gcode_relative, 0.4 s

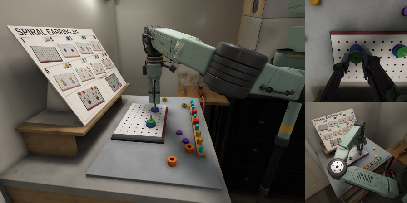R 689 -65 92, 0 0 -100, 0 100 0, 27. Base. Camera 601 588 345, 14 -91 -38, -99 -14 -1

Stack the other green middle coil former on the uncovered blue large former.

G91 G1 X-0.1 Y0.0 Z-1.9 A0.0 B0.0 C0.0 S0.0
